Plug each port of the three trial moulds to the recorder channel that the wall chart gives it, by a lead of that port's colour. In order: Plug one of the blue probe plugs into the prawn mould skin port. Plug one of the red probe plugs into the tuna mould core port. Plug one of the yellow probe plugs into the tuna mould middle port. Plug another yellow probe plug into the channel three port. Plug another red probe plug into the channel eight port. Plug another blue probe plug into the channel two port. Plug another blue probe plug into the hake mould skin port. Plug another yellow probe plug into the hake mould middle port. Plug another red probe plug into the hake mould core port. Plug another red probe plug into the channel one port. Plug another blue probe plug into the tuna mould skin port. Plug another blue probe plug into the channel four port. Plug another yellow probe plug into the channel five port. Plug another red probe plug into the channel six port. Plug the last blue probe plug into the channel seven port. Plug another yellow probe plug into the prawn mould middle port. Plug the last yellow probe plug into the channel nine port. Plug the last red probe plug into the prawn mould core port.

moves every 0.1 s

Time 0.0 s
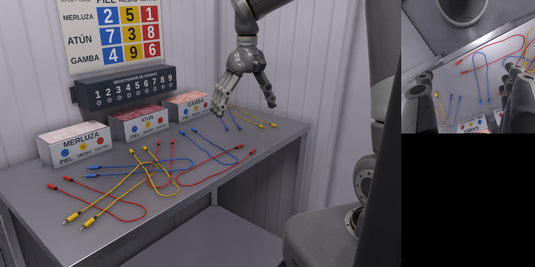C523 R534576479500600500404500472153t500408676i530590678m500590678r470590678e580486394

hold
Ri500503499r500503499
Ri500513494r500513494
Ri500520490r500520490
Ri500528483r500528483
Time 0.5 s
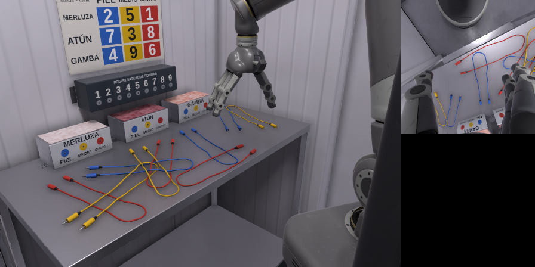C523 R534576479500600500404500472153t500408676i530601673m500590678r470601673e580486394

Ri500522485r500522485
Ri500512491r500512491
Ri500506495r500506495
Ri500503497r500503497
Rt500501500m500499500
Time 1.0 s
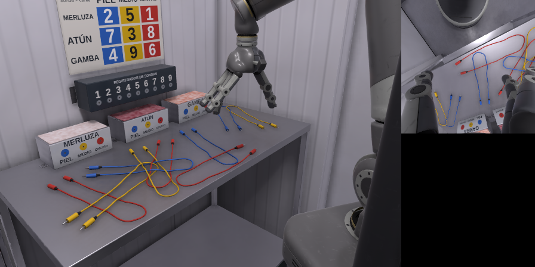C523 R534576479500600500404500472153t500407676i530622659m500590678r470622659e580486394

R506499501503500502500t500509500i500502498m500491500r500502498
R514498503507501505500t500512500m500488500
R524497505512502508500t500511500m500489500
R532497507517502511500t500509499m500490499
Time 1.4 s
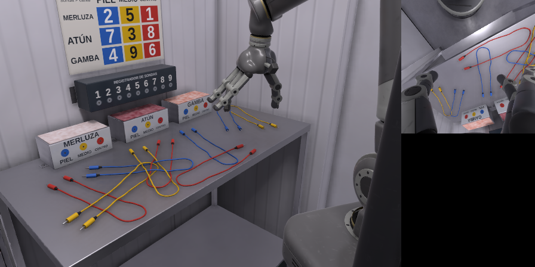C523 R541575482491599513404494474135t500419676i530622660m500577679r470622660e583484387

R534497507518501512500t500507499m500489499
R533496507517501512500t500507499m500489499
R528498507514502510500t500506500m500488500
R522499505511502507500t500507500m500487500
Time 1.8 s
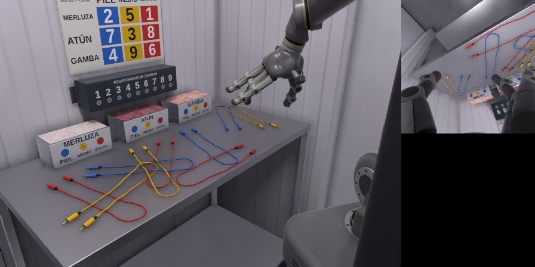C523 R554574486475590535405484473113t500427676i530622660m500563678r470622660e589482370

R513499503508501504500t500508500m500487500
R505499501t500509500m500488500
Rt500509500m500487497
Rt500509500m500488492
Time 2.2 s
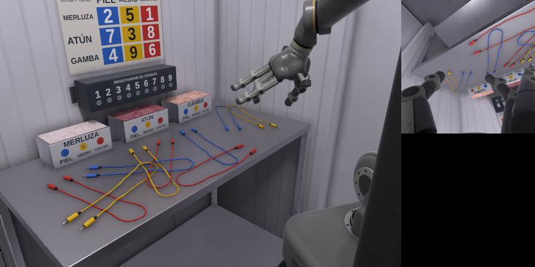C523 R556573487473588540405483473091t500435676i530622660m500549677r470622660e590483366

Rt500510500m500487486
Rt500510500m500488486
Rt500510500m500489490
Rt500510498m500490495 B500500496
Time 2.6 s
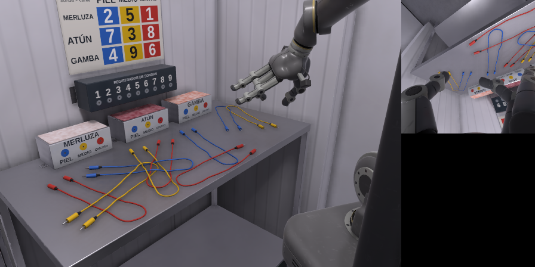C523 R556573486473588540405483473061t500447676i530622660m500531661r470622660e590483366

Rt500511491m500491498 B500500486
Rt500512487m500489500 B500500471
R501500501t500512484m500495500 B500500457
R502500501t500512489m500495500 B500500446
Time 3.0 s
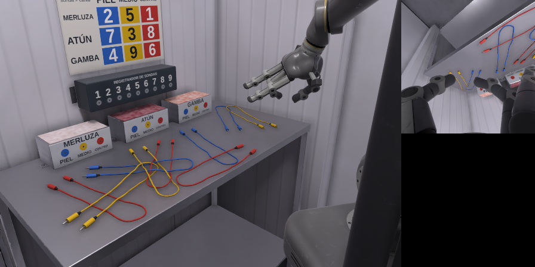C523 R569573490477588542403483483036t500463661i530622660m500522660r470622660e590483367

Rt500509494m500497500 B500500437
Rt500507498 B500500430
Rt500505500 B500500428
Rt500506501 B500500430
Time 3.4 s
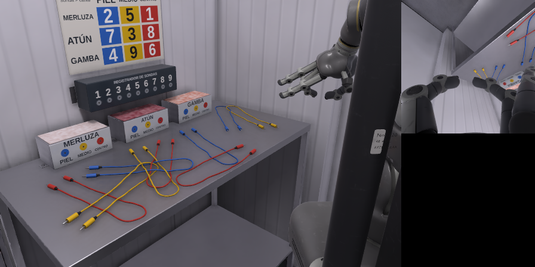C523 R598574492487588546401483503025t500471657i530622660m500519660r470622660e593483367

Rt500506501 B500500436
Rt500505500 B500500444
Rt500505500 B500500454
Rt500501499m500498499 B500500467
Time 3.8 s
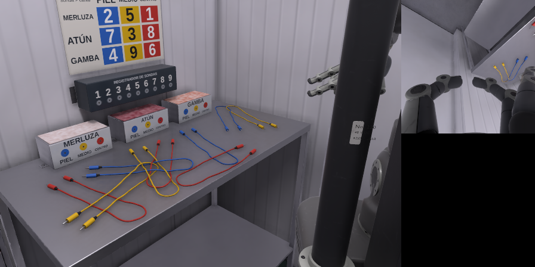C523 R620574489494588547403483519019t500477658i530622660m500519660r470622660e594483367

Rt500502498i500500499m500494497r500500499 B500500483
R499500500t500500499i500503497m500499499r500503497 B504500496
R498500500500500500500t500503499i500501499m500497499r500501499 B514500501
Rt500502501i500505496m500503502r500505496 B528500501
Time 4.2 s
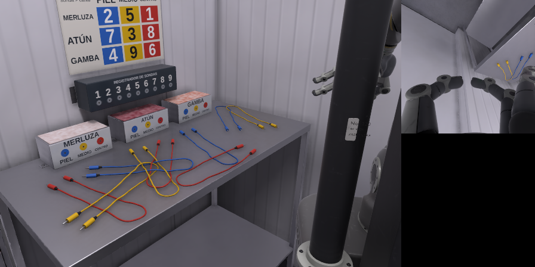C523 R622573492495588548404483521014t500478657i530620661m500515658r470620661e595483369

B541500501
Ri500505496r500505496 B552500501
B557500500
Rm500501500 B558500500
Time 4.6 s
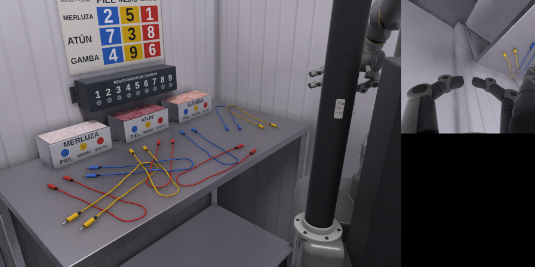C523 R627574515495588548404483521015t500479658i530624658m500518660r470624658e599483390

B554500500
Ri500502498r500502498 B547500501
B536500501
B522500500
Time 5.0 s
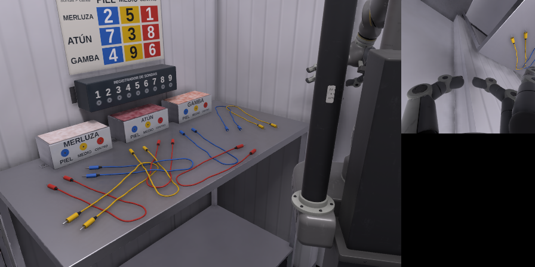C523 R631574534495588547404483521016t500479658i530623659m500518660r470623659e604483410

B509500501
B501500507
B499500517
B499500529
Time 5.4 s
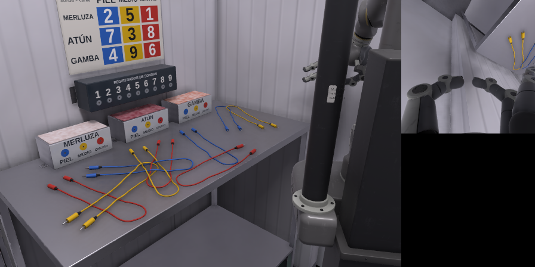C523 R626573535493588547403483517016t500479658i530623659m500518660r470623659e604483412

R499500501 B500500540
B500500549
B500500557
B500500564
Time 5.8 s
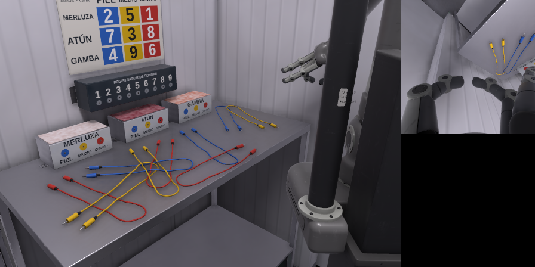C523 R605573537485588546401483502016t500479658i530623659m500518660r470623659e602483413

R499500499 B500500570
B500500574
B500500578
B500500578
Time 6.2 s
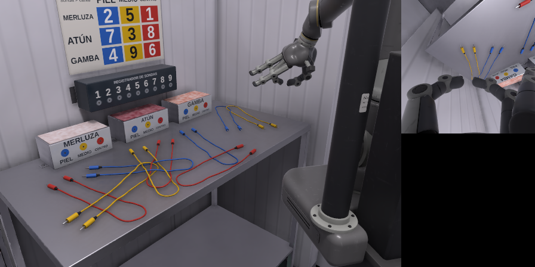C523 R573574534476588541404483479016t500479658i530623659m500518660r470623659e600483412

B500500577
B500500575
B500500571
B500500565
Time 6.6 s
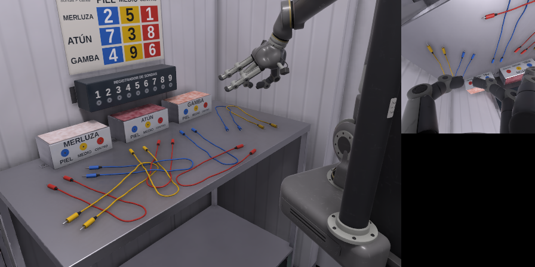C523 R545574524467588535411483458016t500479658i530623659m500518660r470623659e598483411

B500500558
B500500551
B500500541
R501500501 B500500531
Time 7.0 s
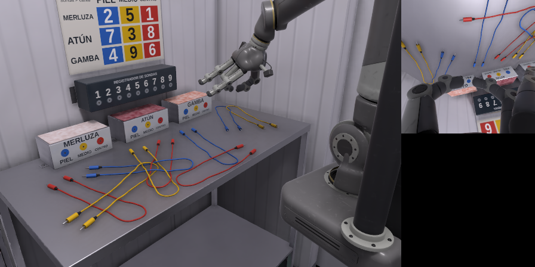C523 R528574514462588530418483446016t500479658i530623659m500518660r470623659e597483410

B500500520
B500500509
hold
hold
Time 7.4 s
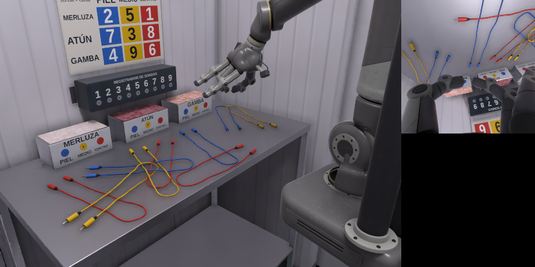C523 R525574513462588529419483444016t500479658i530623659m500518660r470623659e596483410

R491506507500501499500 B500500500
R481514515500502497500
R472521524499502496500
R467525528499503496500
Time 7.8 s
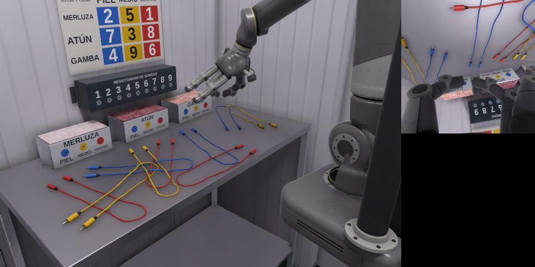C523 R516580520466590528417486446016t500479658i530623659m500518660r470623659e590483420

R464526530500504495500
R462527530500504495500
R463528530500503496500
R465529529500503496500
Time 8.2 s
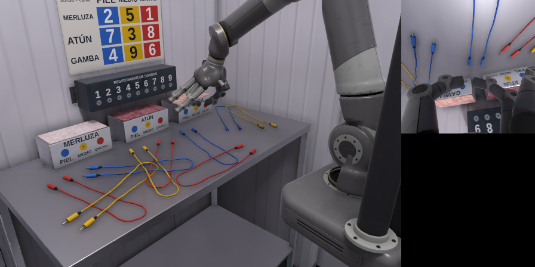C523 R499593533475593529413492451016t500480658i530623659m500518660r470623659e576488441

R472531523500503497500
R481534516500502498500
R492529507
R499522501501500500500
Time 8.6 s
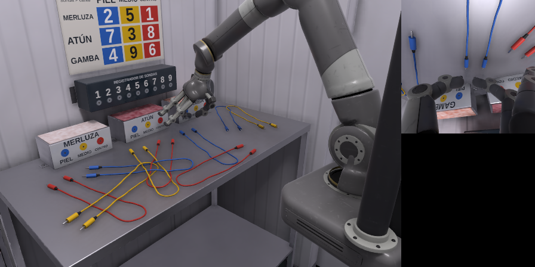C523 R492606538479594528412494453016t500480658i530623659m500518660r470623659e565495452

R501513499
R500506501
R500502502
hold
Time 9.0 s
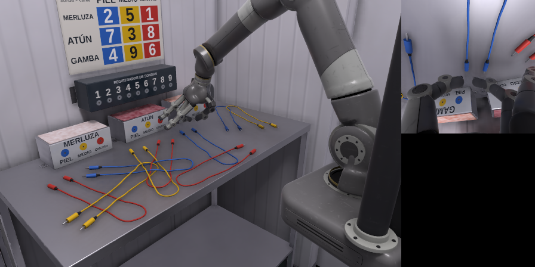C523 R492609538479593529412495453016t500480658i530623659m500518660r470623659e564496453

hold
R500511501
R499522502500499500500
R499523502
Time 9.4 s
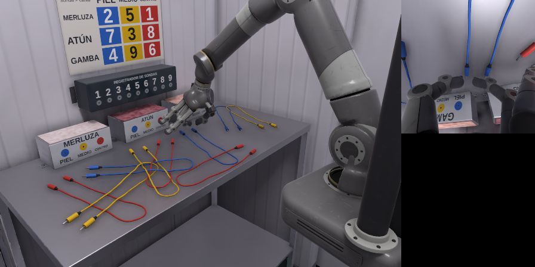C523 R492614539479593529412495453016t500480658i530623659m500518660r470623659e562497455

R500517500
R501512499
R500510500
R500507500
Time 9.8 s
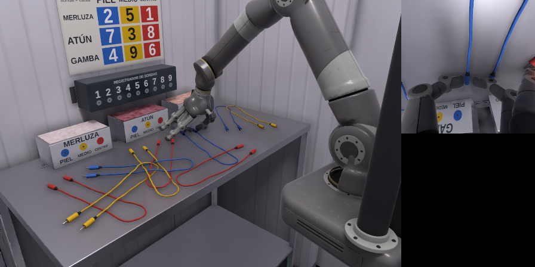C523 R492620539479593529412495452016t500480657i530623659m500518660r470623659e561499458

R500505500i500502498
Ri500502498
Rt500499501
Ri500503497
hold
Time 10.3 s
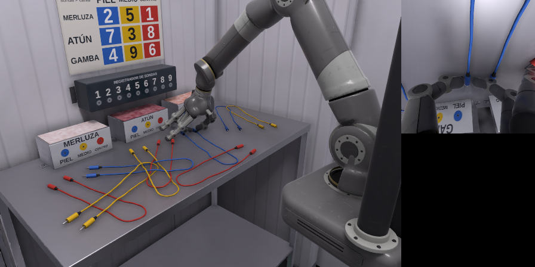C523 R492620539478593529412494452015t500480657i530623658m500518660r470623659e561499458

Rt500503501i500502498m500496500r500502498
R500500498t500504501
R500497498m500496500
R500497498t500504500m500495500
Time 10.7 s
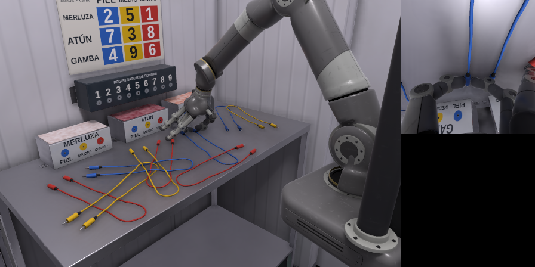C523 R492620539478593529412494452009t500483658i530623659m500515660r470622660e561499458

Rt500504500i500502498m500495500
R500499500m500495500
Rt500501499m500496498
Rt500507495i500499500m500487492r500499500
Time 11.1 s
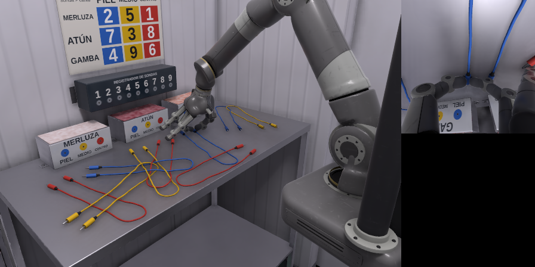C523 R492619538479593529412495452005t500485659i530622660m500512661r470622660e561499457

R500499500t500512491i500496503m500479485r500496503
Rt500515490i500493506m500476483r500493506
R501497500t500516490i500493505m500475483r500494505
R501493500i500494505r500495503
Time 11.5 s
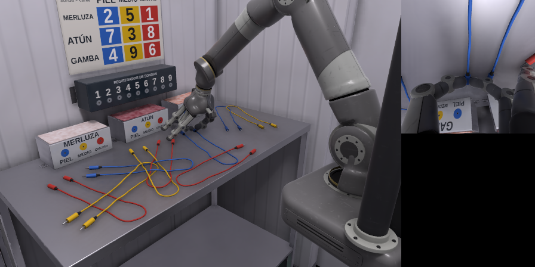C523 R492618538478593529412494452004t500485659i530615665m500512660r470613666e561499457

R501486499t500516489i500494504r500496503
R502477498500499501500i500493504r500498501
R503473499499498503500
R506480505495496506500i500494504e516496502
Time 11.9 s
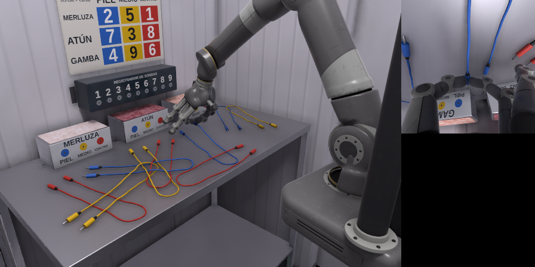C523 R493610538476593528413492451004t500485659i530606671m500512660r470608670e566496454

R508489511492493510500i500493504r500496502
R509494514491492513500r500494503
R511497517489491514500i500498501r500494503
R510501519488490515500i500498501r500494503
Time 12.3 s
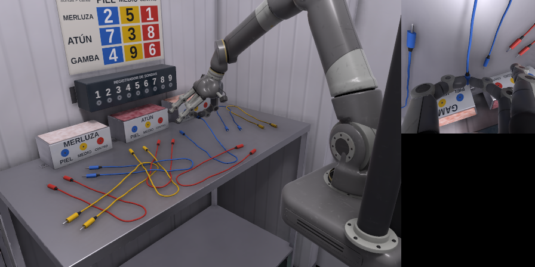C523 R496606543459590512422472444004t500485659i530600674m500512660r470603673e576498464

R508505521487489516500r500494503
R508506524485488517500
R506506526485489516500r500495502
R500507524490493511500
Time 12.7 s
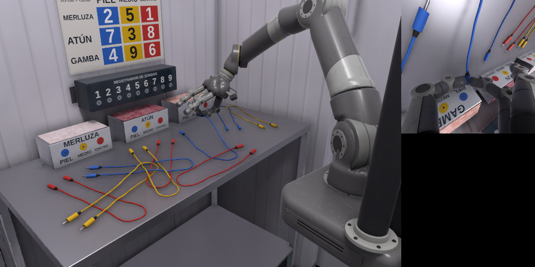C523 R499608552440579485441444442004t500485659i530599675m500512660r470597675e585513484

R494507518495497506500
R492504510498499503500
R495503505
hold
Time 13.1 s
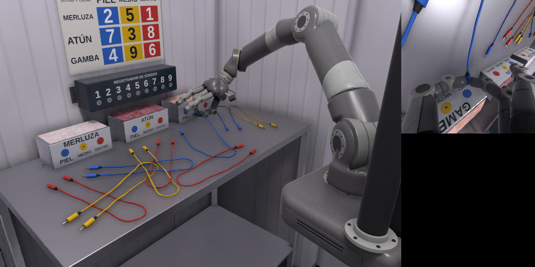C523 R496610558437575479446438443004t500485659i530599675m500512660r470595676e585521492

R499501500
hold
hold
hold
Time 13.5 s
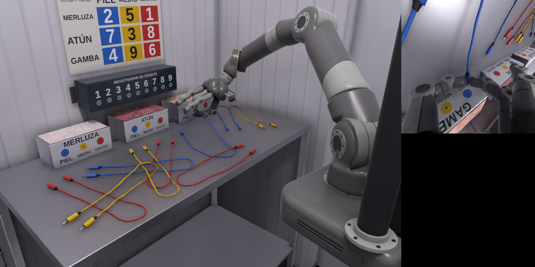C523 R496610558437575480446439443004t500485659i530599675m500512660r470595676e585521492

R499500500
R494500505500501500500
R490499509500502500500
R487499511500502500500
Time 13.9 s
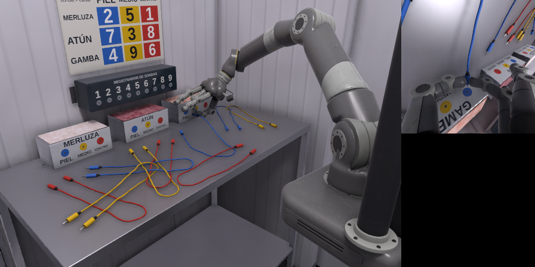C523 R493610560436575480445438444004t500485659i530599675m500512660r470595676e583523493

R488499511500502500500
R492500508500502500500
R495500505
R497499504
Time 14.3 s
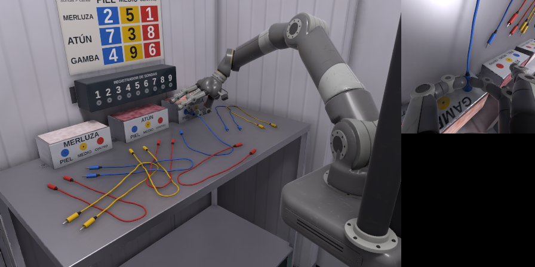C523 R489610563436575482444438445004t500485659i530599675m500512660r470595676e580526494

R497500503
R496500503
R497500503t500517488i500499500m500476484
R497500503
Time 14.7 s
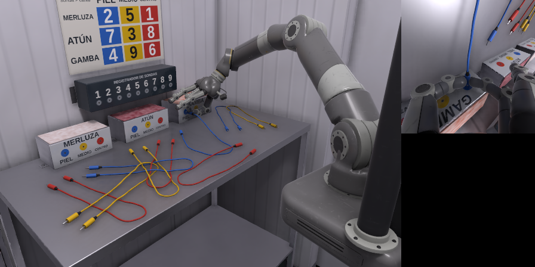C523 R488609564436575482444438445004t500485659i530599675m500512660r470595676e579528495

R498500502
Ri500498501
hold
hold
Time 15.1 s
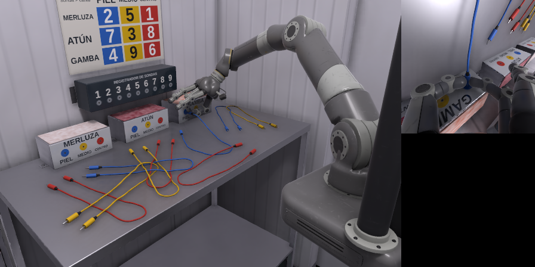C523 R488610564436575482444438445004t500485659i530596676m500512660r470595676e579528495

R498500502
R495500504
R494500505
R493500506
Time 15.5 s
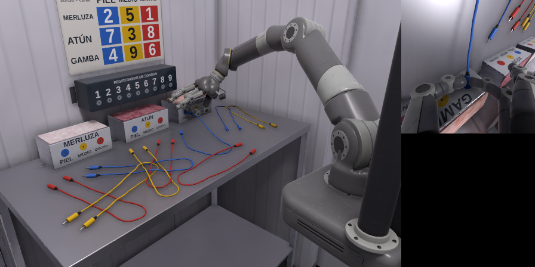C523 R487609565436575482444438445004t500485659i530596676m500512660r470595676e578529496

R493500506
R493500506
R494500506
R494500505
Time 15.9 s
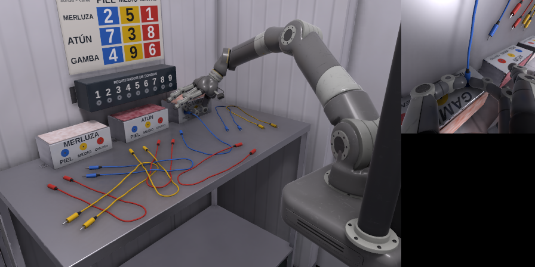C523 R486609567436575482444438445004t500485659i530596676m500512660r470595676e576531497

R495500504
hold
hold
hold
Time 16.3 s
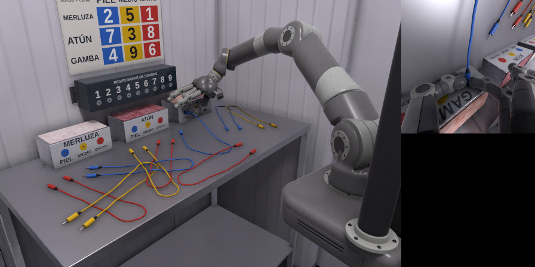C523 R485609567436575482443438445004t500485659i530596676m500512660r470595676e576531497

hold
hold
R498500501t500511493i500499500m500485492
R500500500t500502499i500499500m500497499
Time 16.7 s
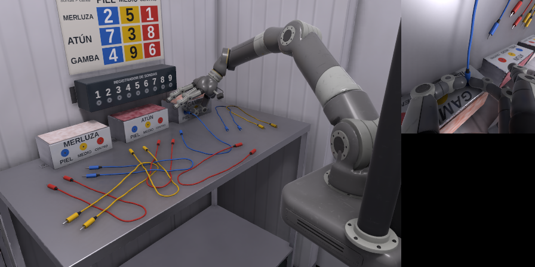C523 R485609567436575482443438445004t500484659i530595676m500512660r470595676e576531497

Rt500499500i500501500m500501500
R500500500t500497500i500501500m500503500
Rt500496500m500504500
R501498499t500493500i500505497m500506500r500505497
R509492494i500515491m500505500r500516491
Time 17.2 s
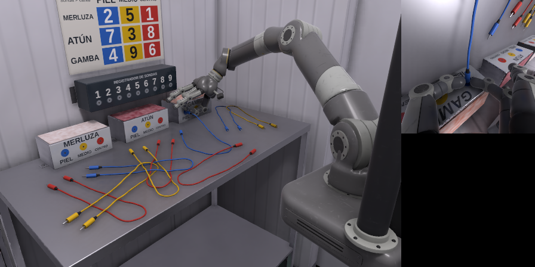C523 R485609567436575482444438445011t500481659i530597676m500515660r470596676e576530496

R517485487t500496499i500517490r500517491
R520479476503502497500t500500499i500516490r500521487e521463477
R516478465506504493500i500515489r500515489e521452464
R501483458510506488500i500511491r500511491e506449455
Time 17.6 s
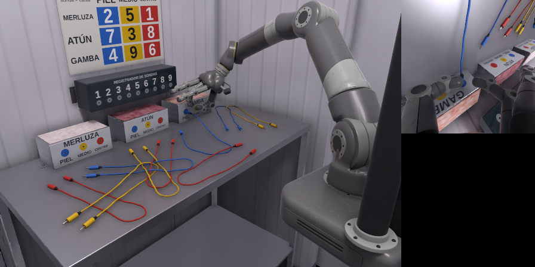C523 R493602557439578488439444444017t500478658i530617664m500519660r470618662e585515487

R485491458514509483500e484453448
R476497462514510482500i500504497e472464451
R477499467513509483500r500502499e471476460
R479502471512509483500i500501499e470484467
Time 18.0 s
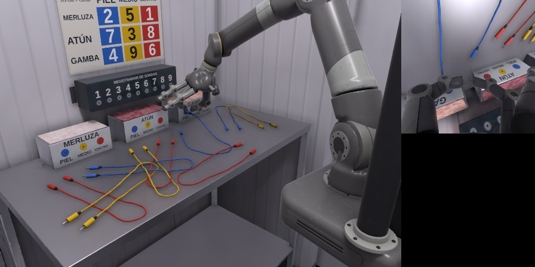C523 R486600541459590513421472445017t500479658i530625657m500519660r470624657e577499466

R478508472512509483500e467492474
R481513476510507486500e471499484
R491518487505504492500
R499517497
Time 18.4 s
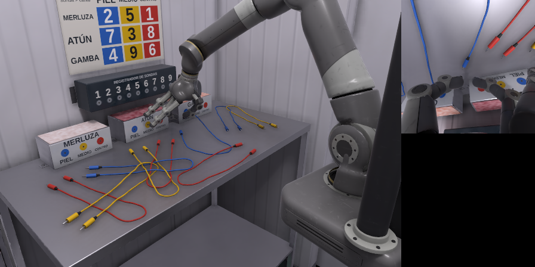C523 R480605531478593528413494451017t500479658i530624657m500519660r470625657e567497458

R500511501
R498505501501500500500
hold
hold
